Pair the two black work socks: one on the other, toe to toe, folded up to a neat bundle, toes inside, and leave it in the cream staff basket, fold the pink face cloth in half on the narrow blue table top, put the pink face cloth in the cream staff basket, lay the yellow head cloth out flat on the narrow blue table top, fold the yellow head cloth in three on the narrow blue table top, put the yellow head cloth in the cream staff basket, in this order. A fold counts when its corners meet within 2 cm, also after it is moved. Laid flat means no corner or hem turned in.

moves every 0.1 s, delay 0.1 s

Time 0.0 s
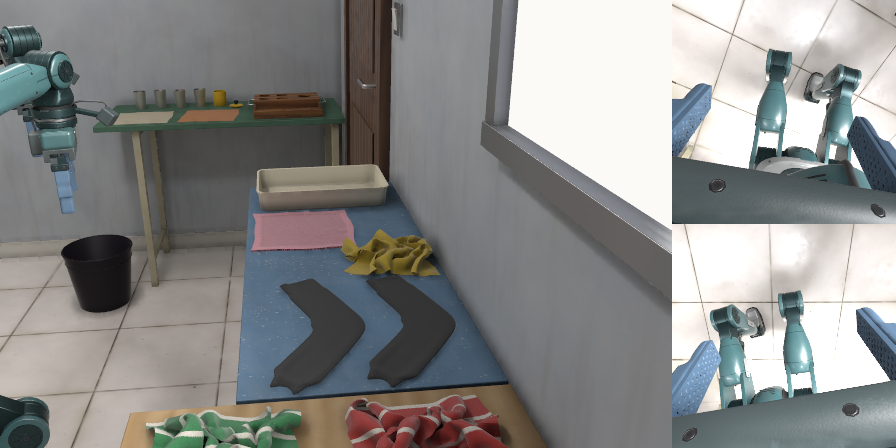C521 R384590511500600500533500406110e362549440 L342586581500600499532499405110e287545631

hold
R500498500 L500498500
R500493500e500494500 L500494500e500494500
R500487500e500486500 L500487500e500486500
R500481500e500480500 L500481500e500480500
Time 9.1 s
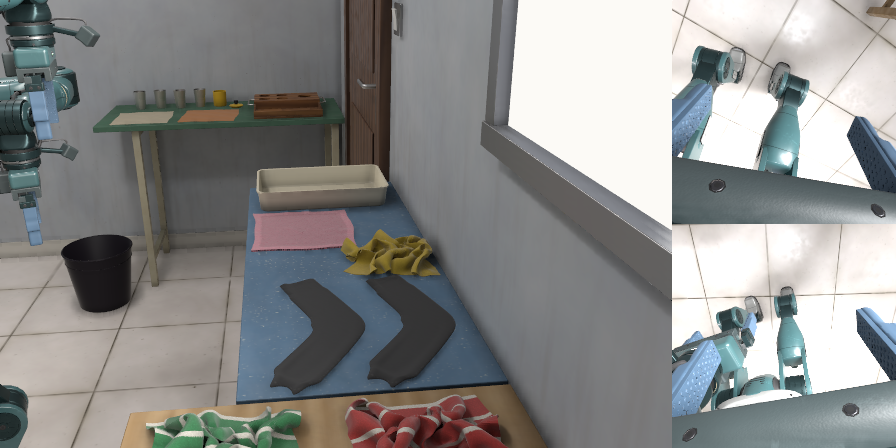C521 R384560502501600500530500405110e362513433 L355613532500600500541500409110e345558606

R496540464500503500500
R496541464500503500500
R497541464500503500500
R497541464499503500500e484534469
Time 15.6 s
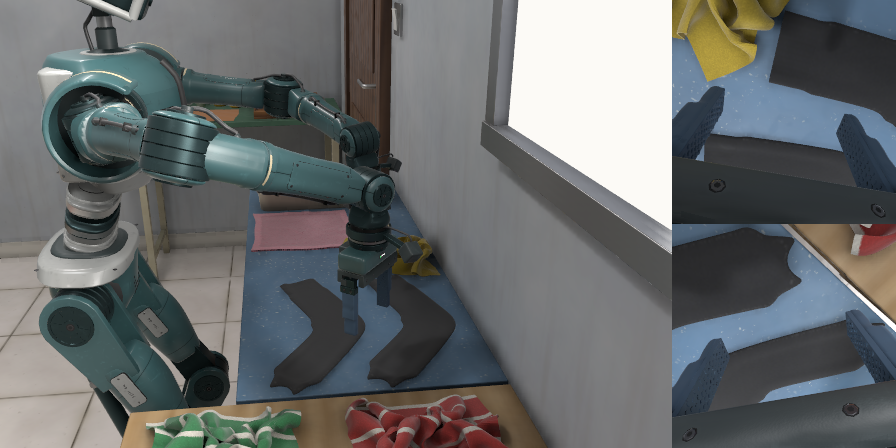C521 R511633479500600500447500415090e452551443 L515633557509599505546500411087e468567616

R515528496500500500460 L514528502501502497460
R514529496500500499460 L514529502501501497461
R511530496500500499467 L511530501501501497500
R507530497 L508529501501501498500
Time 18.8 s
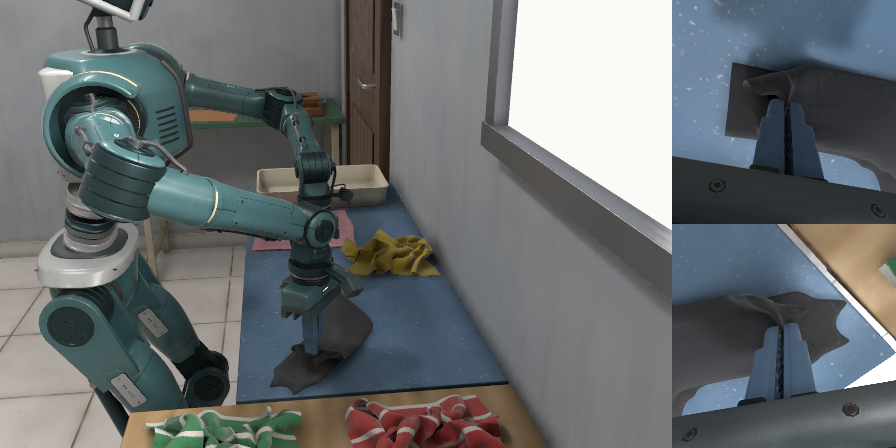C521 R487646475500600500454500411003e435558433 L485646552500600500549500413003e467576624

R485523498501500500515e494511498 L486524502500500500515e497511500
R493514498e497506499 L493513502e497509501
R498505497500500500528e498501499 L497505503500500501530
R498503496e497501499 L497505505
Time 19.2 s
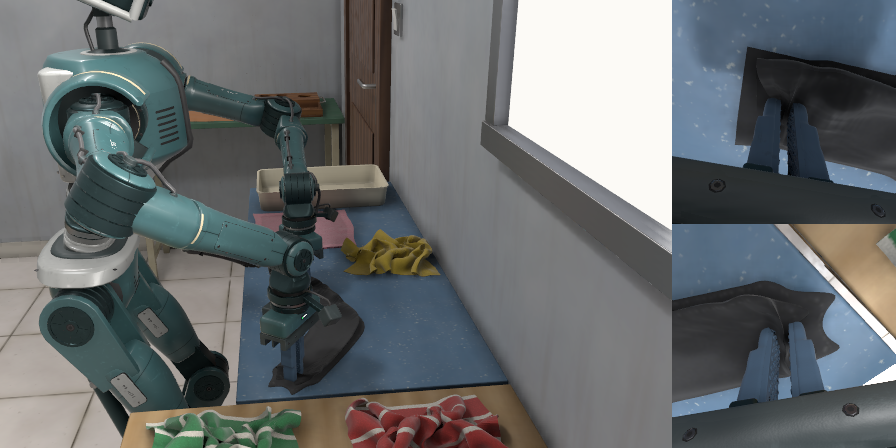C521 R480655474501600500454501411015e431561432 L478655553501600500549499413013e465580624

R497503494500500501519 L496504507500500501522
R496502493 L496503509
R496499492500500501505 L496500510501500500507
R497491493 L497489507
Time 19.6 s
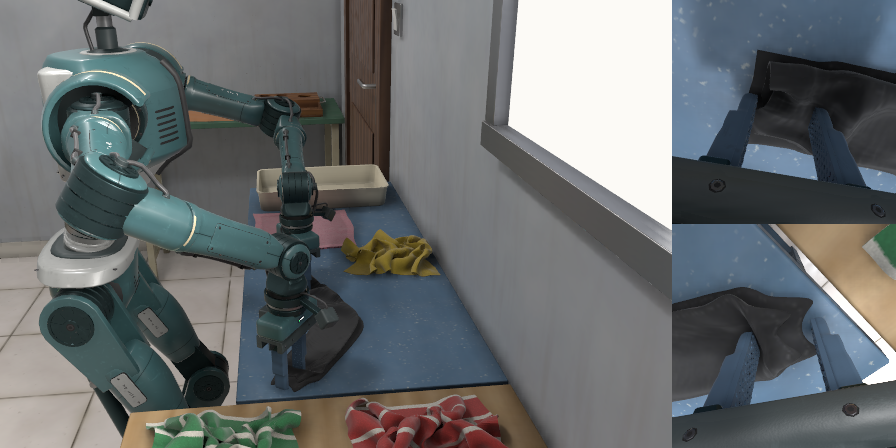C521 R479655472500600501454501411043e429562431 L477655555500600499549499413043e465581627

R498480496500500500522 L498477505500500500514
R497469501 L495467505500502500500
R495465505502500499530 L490464508500504500529
R494472508503500499500 L485465512500506500500e502478515
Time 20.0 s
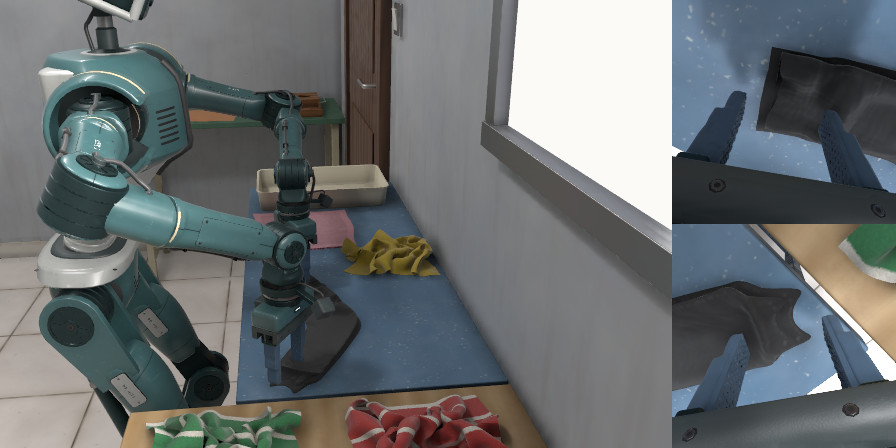C521 R477647470500600501454501411064e423561429 L475647557500600500548500412061e466577631

R495481508503500499517 L481469514500507501531
R497490506 L481475514501508501500
R498495503501500499500 L484481511501507500500
R499498502 L491489507500504500500
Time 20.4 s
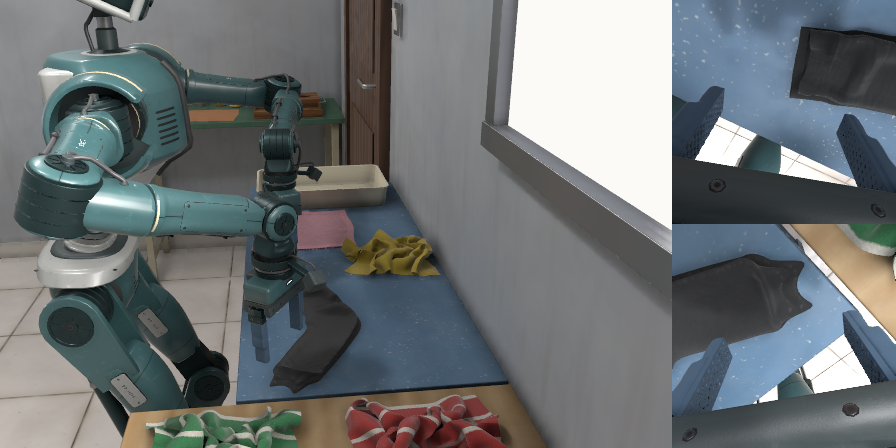C521 R475638473502600504454505411090e418560428 L468634563500600500539500408096e466569637

hold
L500500500
hold
hold
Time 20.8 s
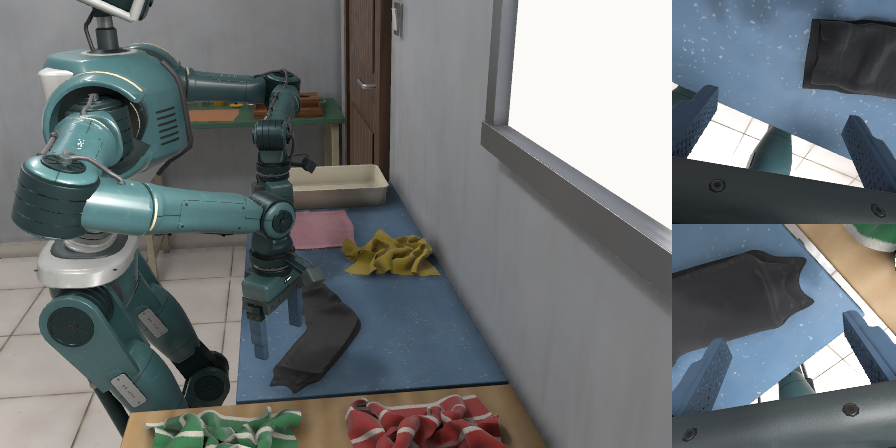C521 R475638474503600505454506411090e417560428 L465631565500600500536500407100e465568639

hold
R505513497500500500460
R510525494500500500460
R511532494500500500460
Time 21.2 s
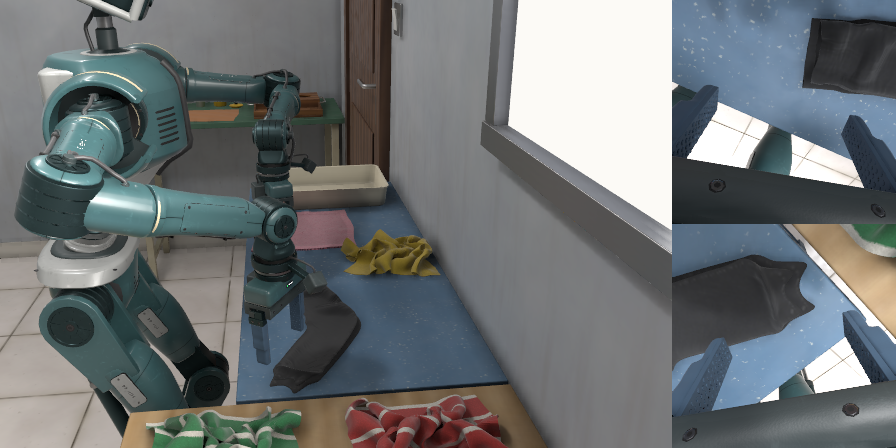C521 R476641473502600505454505411086e418560428 L465631564500600500536500407100e465568639

R508533496500500500466
R504530498
R502524499
R502514502
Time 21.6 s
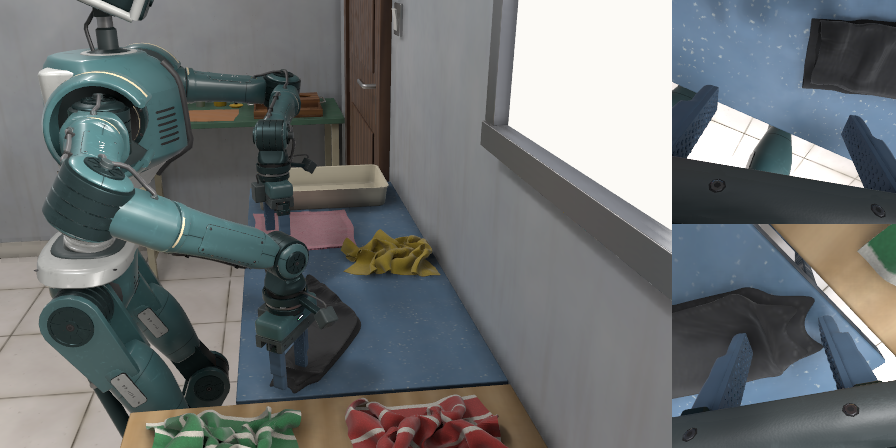C521 R479654471502600505454505411050e426562430 L465631564500600500536500407100e465568639

R503505504500500500488
R503505506
R503505505499500501486e510497502
R503505505
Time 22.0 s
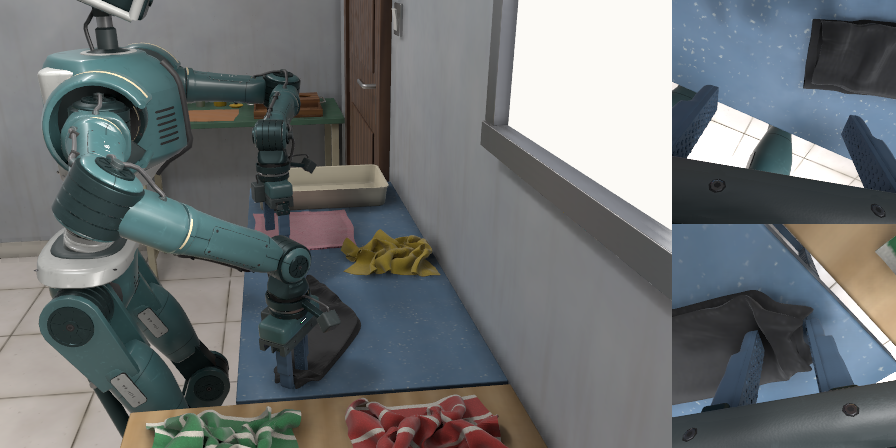C521 R481655474503600506454506411031e428562430 L465631565500600500536500407100e465568639

R502505505499500501490
R502505505499500501490
R501506503499500501491
R501505502500500500493
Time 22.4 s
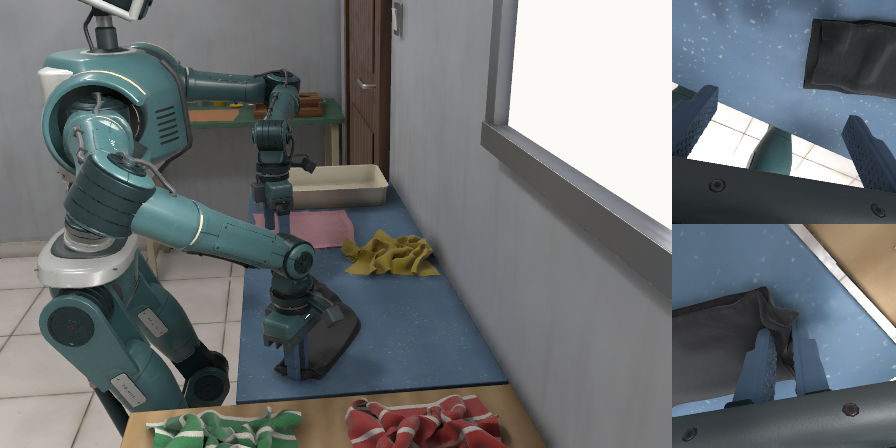C521 R482655476503600505454506411011e432562432 L465631565500600500536500407100e465568639

hold
R499505499
hold
hold
R499491501499499501500 L501499506500505500500
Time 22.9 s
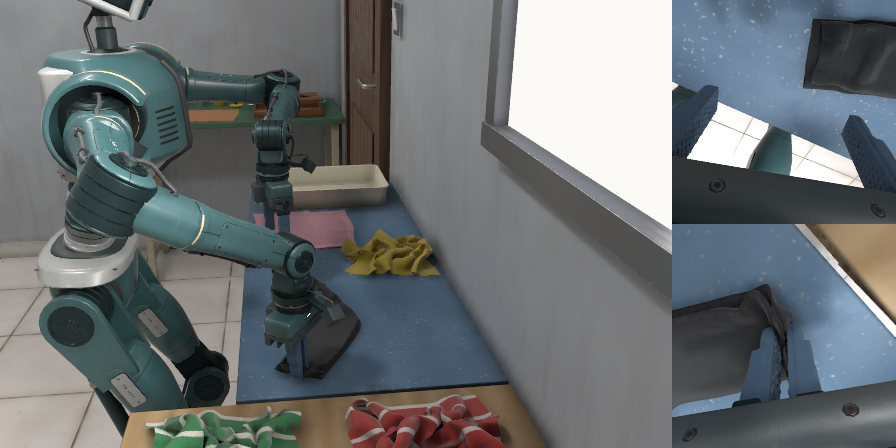C521 R482655476503600505454506411008e432562432 L465631565500600500536500407100e465568639

R499477504499498501500 L501498514500510500500
R501467512498494501500 L500498521500515500500
R502465521498490501500 L499497525500518500503
R504470530497486501500 L500497525501519500500
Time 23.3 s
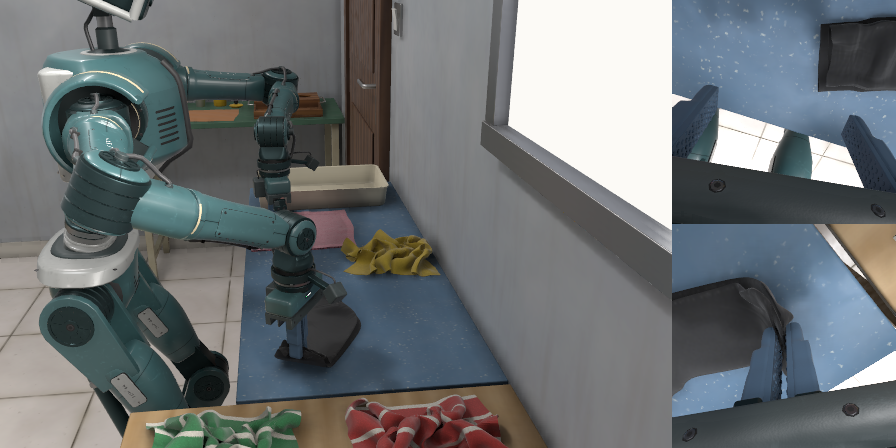C521 R482645480502600503460504409006e431560431 L465630571500600499520500402100e464567644

R504476536496484502500 L501497525501518500500
R504481540496482502500 L500498523500516500500
R504486541496481501500e539491521 L500498522500515500500
R504491541496481500500e539491524 L500498520500515500500
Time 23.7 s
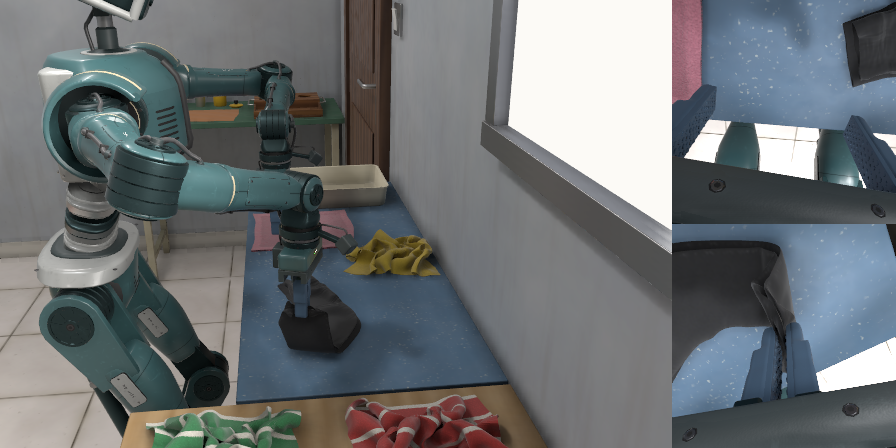C521 R484636495500600498483498402006e442558436 L465629581500600499495499400103e460564654

R503494540496482500500e538493527 L500498519501514500503
R503497540496482501500e537496530 L500499519501513500500
R505499540496481500500e537495535 L500498519500513500500
R505504540496481499500 L500498520500514500500
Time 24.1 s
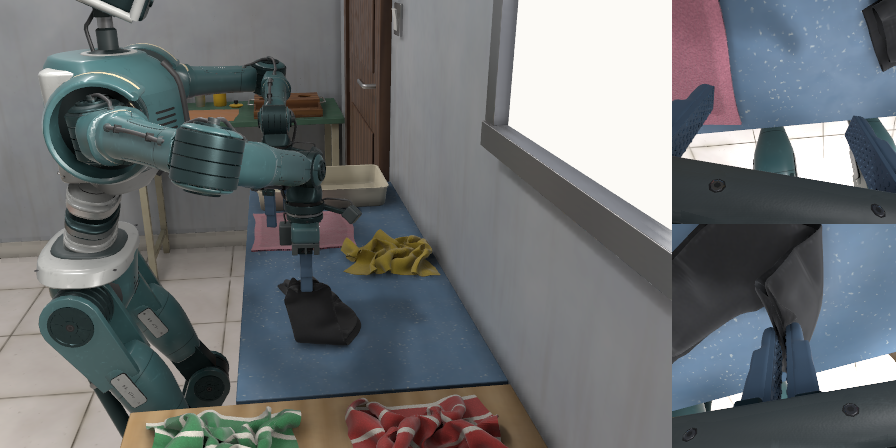C521 R485633512500600492509492401006e458555448 L465628589500600500475500403106e455563662

R504507540496482499500 L500498521500515500500
R503512539497482499500 L500498522500517500500
R503518538497482499500 L500497523500518500503
R503524532497485499500 L500497525501518500500
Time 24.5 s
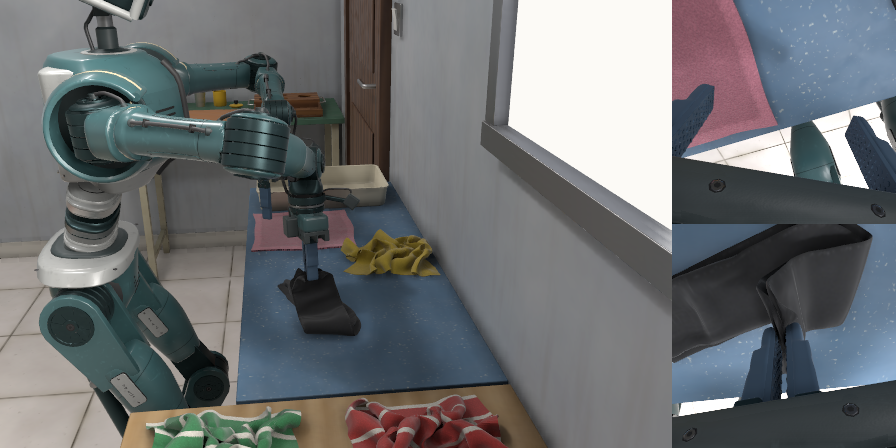C521 R486637529505599487535486407006e471556465 L465627598500600499453499412106e449561670

R502528524498489499500 L500497525501518500500
R501529514499493499500 L500498521500516500500
R501526508500497499509 L500498516500513500500e487494512
R499516506 L500499509500514499500
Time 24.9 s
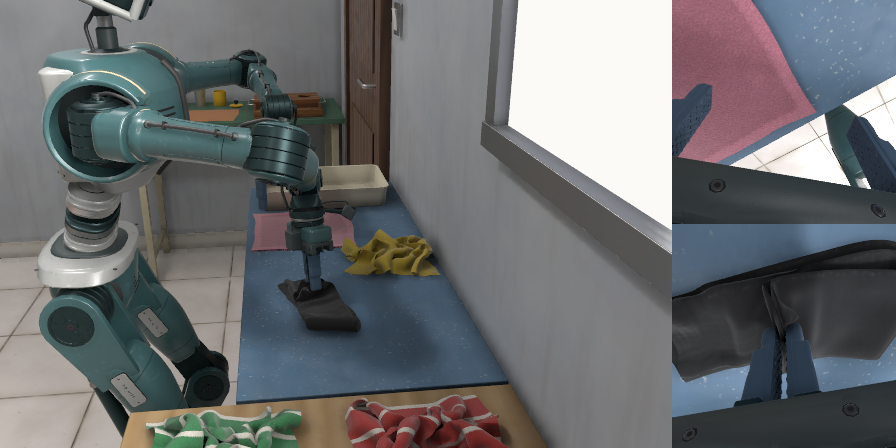C521 R487649538508598484548483414006e477562478 L465626607500600500433499425109e441560677

R497506506500500500524 L500500503501517499500
R496501507 L500500500501519500500
R496500508501500500500 L500500500501519500500
R494501511505500502500 L500500500500519500500
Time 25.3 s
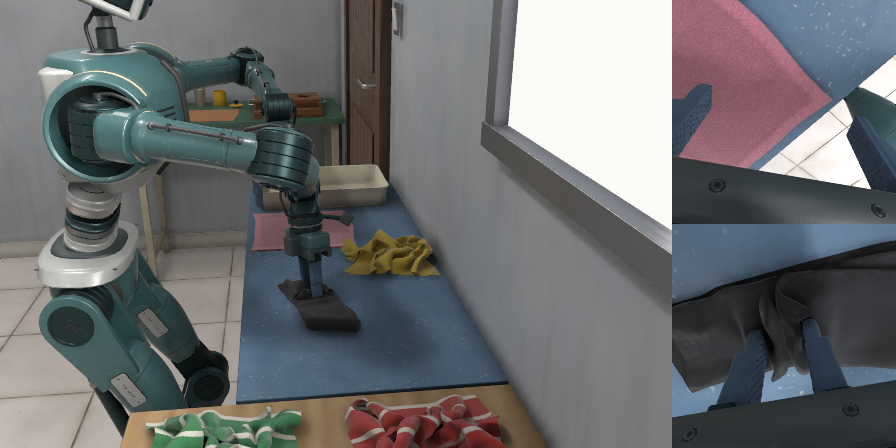C521 R486651540508598484548482414030e478565481 L465626609500600500417500444109e440558679

R491501516508500504500 L500500500500519500500
R485501526510500505500 L500500500500519500500
R481496535509500505521 L500500500500519500500
R485479528506500504500 L500500500500519500500
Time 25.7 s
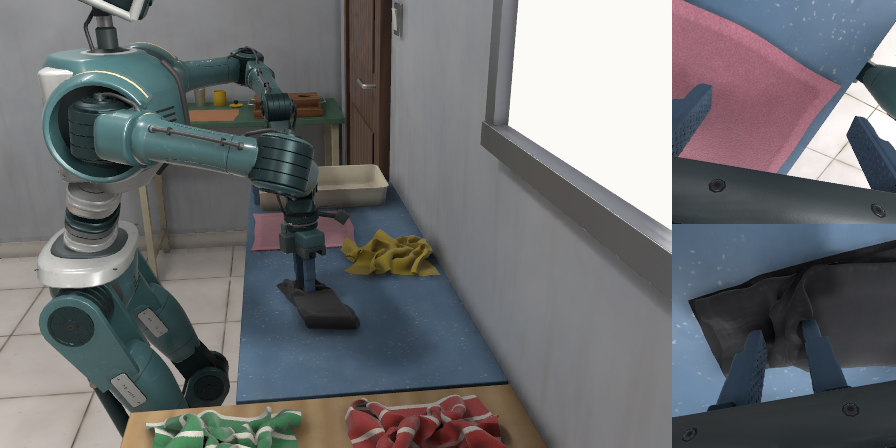C521 R481652549503600496549495413032e478567482 L465626609500600500405500469109e440558679

R493463513503500502531 L500500500500519500500
R501462490e497476483 L500500500500519500500e502496499
R506472472500501500522e491478470 L500500500500519500500
R511484459500502500500 L500500500500519499500
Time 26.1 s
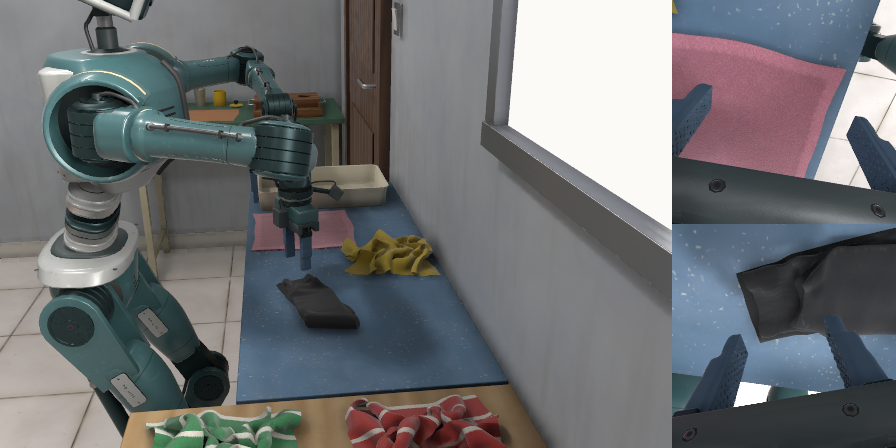C521 R479638551500600500549500413068e478562482 L465626609500600500400500497109e440558679

R513492453500503500513 L500500500500518499500
R513496450 L500500500501518500500
R513496449500502500510 L500500500501519500500
R513496450500503500500 L500500499500519500500
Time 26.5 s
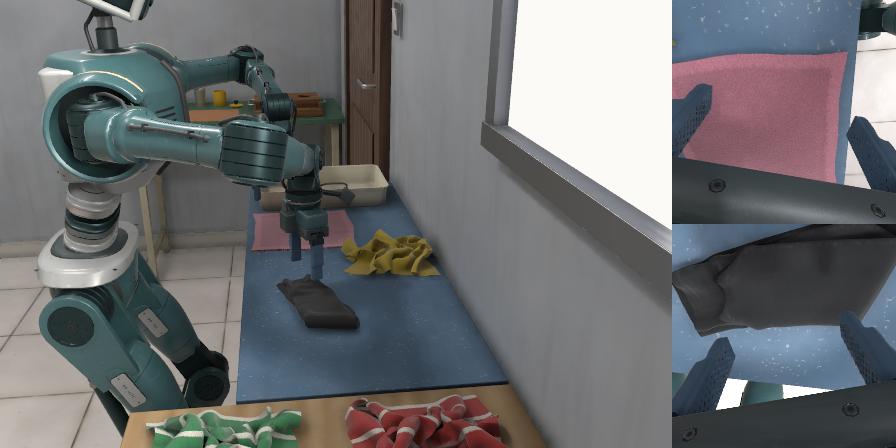C521 R484635532500600500546500411089e471558464 L465626609500600500403500524109e440557679

R512496453500503500506 L500500500500519500500
R510497460 L500500500500519500500
R508498469499501500500 L500500500500518500500
R505499483 L500500500500511500500
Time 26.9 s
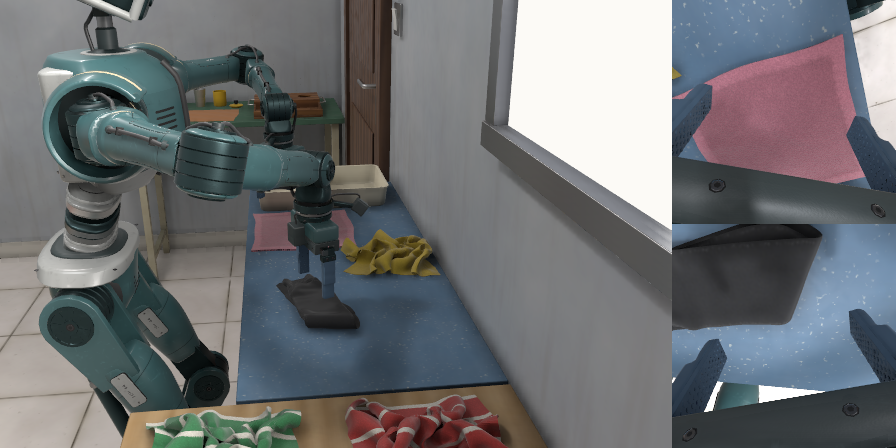C521 R489633513500600501543501410100e459557449 L465626609500600500413500550109e440557678

R502500494
hold
hold
R509510502500499500460e507500506
R518521503500497500460e513505511
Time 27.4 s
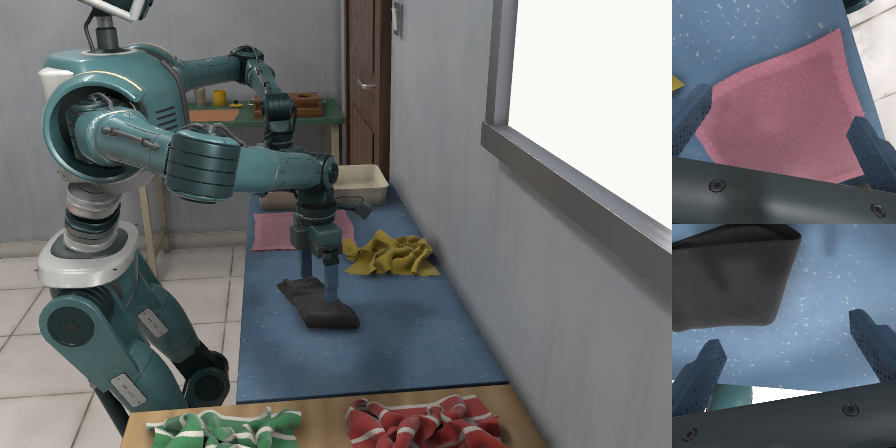C521 R490633510500600500543500410100e456557447 L465626609500600500417500556109e440557678

R523527503500495500460e516508516
R523529503500495500460
R520530503500496500467
R516532502500497500500
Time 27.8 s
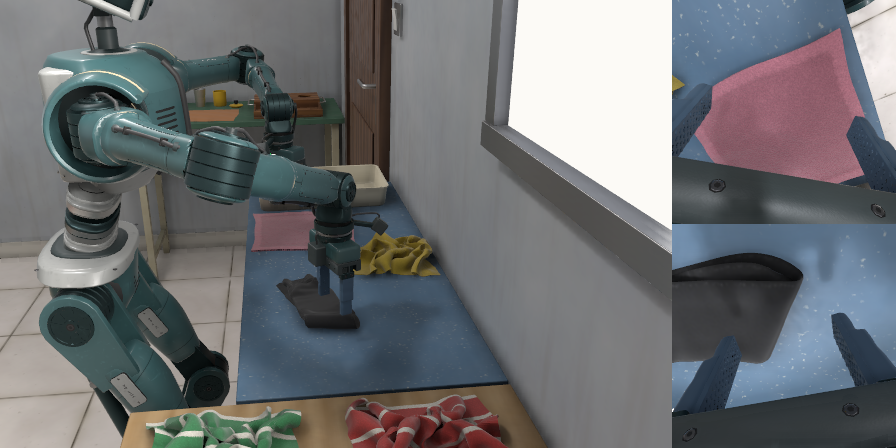C521 R498643512500600500548500412070e462560453 L465626609500600500417500555109e440557678

R510530501
R504525501
R499514502
R497510503500500500490
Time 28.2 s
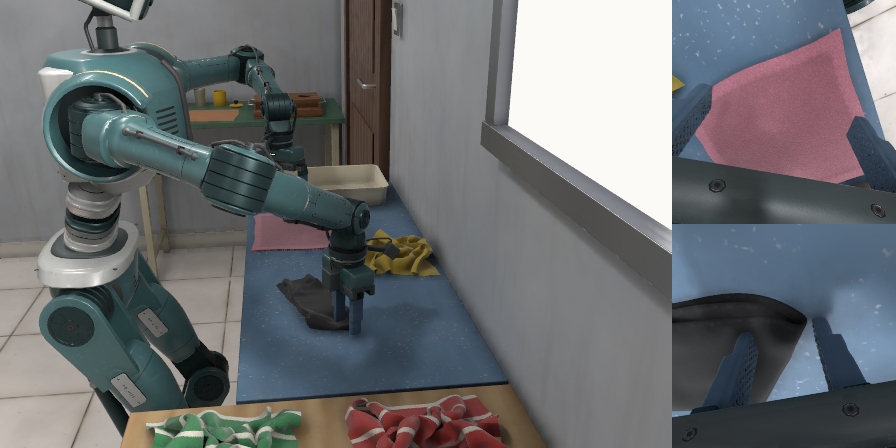C521 R503654513500600500550500414045e466565457 L464626609500600500417500555109e440557678

R496510505
R496510504499500500490
R495510506499500499490
R496510505498501499490
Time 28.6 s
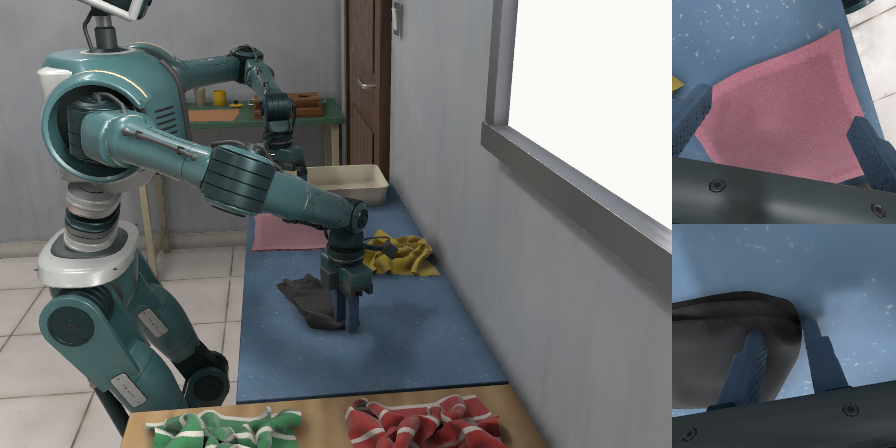C521 R502654515499600501551502414027e466566458 L464626609500600500417500555109e440557678

R495510505499501500490
R496510504499500500491
R496509502499500501492
R497509500499500501494
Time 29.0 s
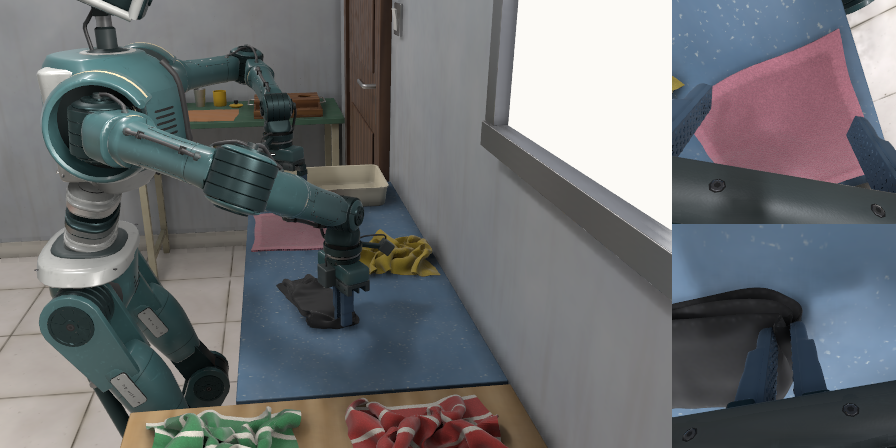C521 R501654517501600501551500414011e467566459 L464626609500600500417500555109e440557678

R497509500
hold
hold
hold
R496509500500500501490
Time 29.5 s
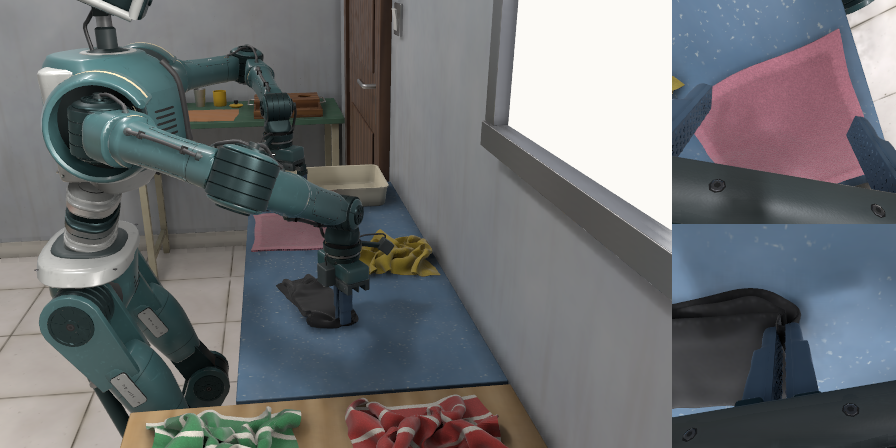C521 R501654517501600500551500414005e467566459 L464626609500600500417500555109e440557678

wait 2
R496509499
hold
R496504500
R494493503498500501500
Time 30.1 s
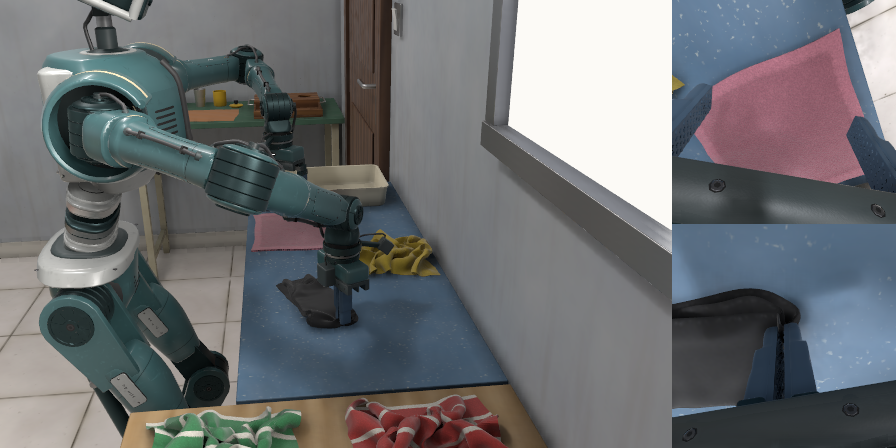C521 R501654517501600500551500414004e467566459 L464626609500600500417500555109e440557678

R492483508496501499500
R489476518494500497500
R486476525492500495500
R483481529490500494500
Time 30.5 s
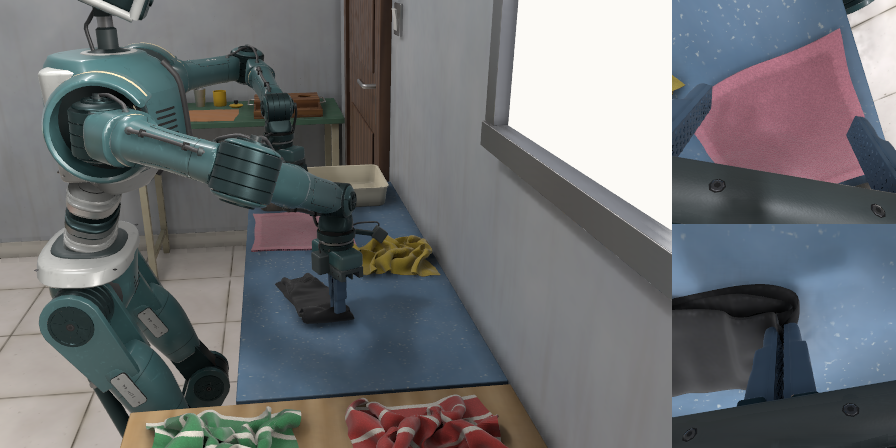C521 R498648521503600496550495414003e468563461 L465626609500600500417500555109e440557678

R482486531489500494500e522489538
R482489532489500494500e522492544 Le501497499
R481492532488500494500
R481495533489500494500
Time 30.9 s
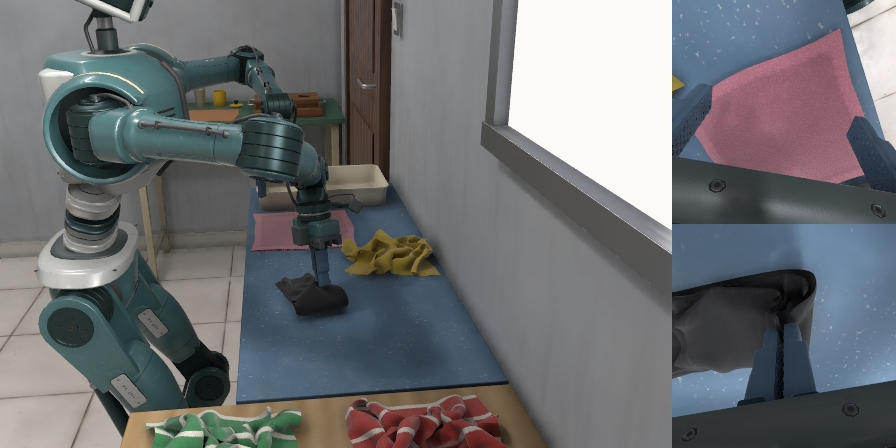C521 R490642533512597481549477416003e476559476 L464626609500600500417500555109e440557678

R482500533489500494500
R483505532489500494500
R484511527490500495500
R489517519494500496500
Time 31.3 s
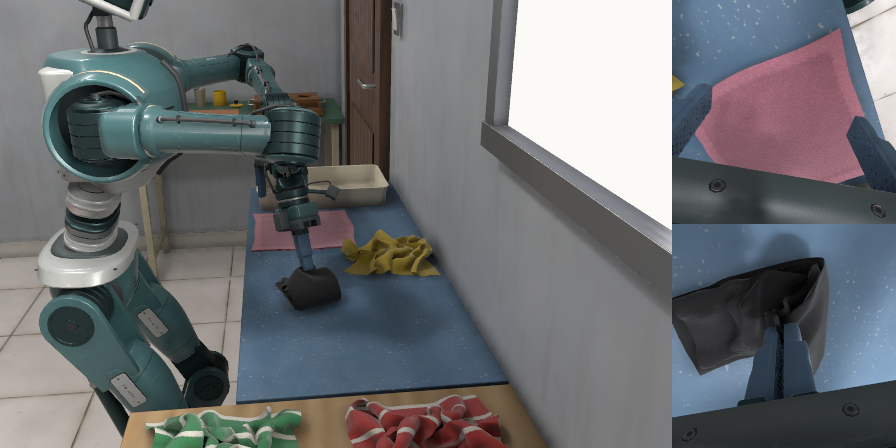C521 R483641547520592465546460421003e482561498 L465626609500600500417500555109e440556678

R494517511497500498515
R496511506
R496504506500500500528
R497500506
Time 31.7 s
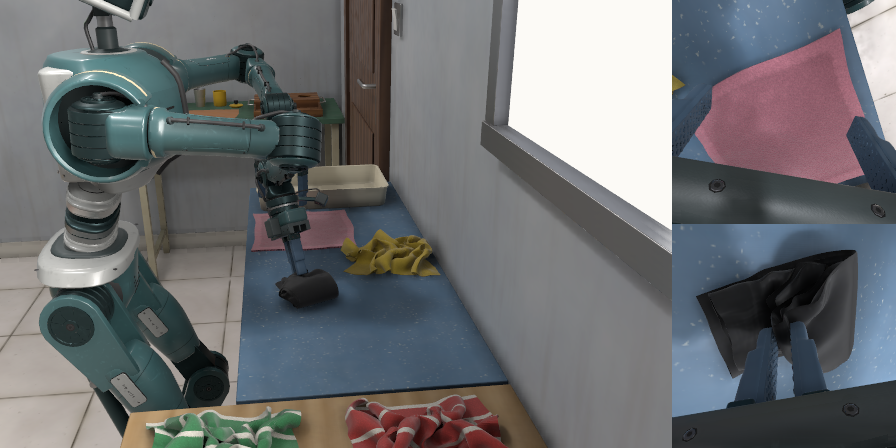C521 R479647553523588459544453424017e481566510 L465626609500600500417500555109e440556678

R496496508501500501523
R494486511503500502500 L500500498
R494478511507500504514 L501500495
R498476504512500507500 L501500492
